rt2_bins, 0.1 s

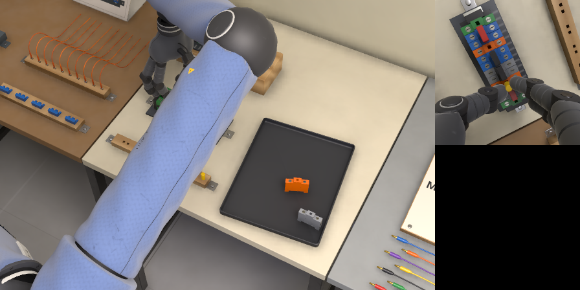R 712 205 905, -12 -8 -99, -97 21 10, 16, tips 0 -11 176, 15 12 177, -15 42 178. Base. Camera 27 -706 2181, 40 44 -80, 72 -69 -2

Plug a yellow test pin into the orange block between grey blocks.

0 128 128 127 128 128 128 253 128 128 128 128 128 128 128 128 128 128 128 128
